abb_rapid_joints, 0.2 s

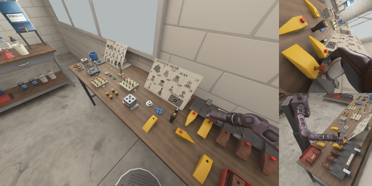R joints 52 69 -69 84 101 -36 -68, 525 -352 110, 32 -19 -93, 49 87 -1, 16, tips 13 19 104, 13 60 105, 5 36 62, -8 33 54, -18 33 48. Torso joints 787. Base. Camera 129 16 650, 68 17 -71, 25 -97 0
MoveAbsJ [51.6,68.9,-68.8,84.0,100.7,-36.2,-68.0], vmax, fine, tool0;
g_MoveTo 16.2;
Set_thumb [13.0,19.3,104.3];
Set_index [13.1,60.0,105.1];
Set_middle [5.0,36.3,61.6];
Set_ring [-7.9,33.1,53.8];
Set_little [-18.0,32.8,48.4];
Set_torso [787.0];
Set_base [0.0,0.0,0.0];

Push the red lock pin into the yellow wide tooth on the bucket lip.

MoveAbsJ [52.1,70.0,-67.9,84.3,102.4,-37.8,-68.8], vmax, fine, tool0;
g_MoveTo 15.4;
Set_thumb [12.9,19.2,104.0];
Set_index [13.0,58.7,105.1];
Set_middle [4.7,36.6,62.3];
Set_ring [-8.0,33.2,54.8];
Set_little [-17.9,32.9,50.2];
